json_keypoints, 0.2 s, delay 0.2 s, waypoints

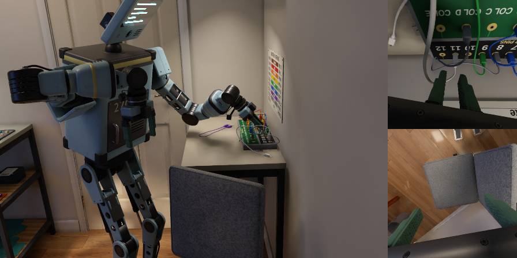R 377 -264 247, 0 0 -100, 1 100 0, 110. L 538 408 107, 60 30 -74, -29 95 15, 22. Base. Camera 1125 -1091 637, -51 80 -32, 85 52 -6
{"right": {"points": [376.5, -264.4, 367.3, 376.1, -329.1, 247.1, 377.2, -199.1, 247.4]}, "left": {"points": [466.2, 373.0, 196.6, 532.3, 428.2, 110.5, 544.2, 388.7, 104.4]}, "base": [0.0, 0.0, 0.000]}

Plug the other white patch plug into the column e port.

{"right": {"points": [376.9, -264.0, 367.1, 377.0, -328.9, 247.1, 377.0, -198.9, 247.1]}, "left": {"points": [454.2, 362.2, 236.3, 535.7, 405.2, 156.6, 525.6, 369.4, 137.8]}, "base": [0.2, 0.1, -0.001]}
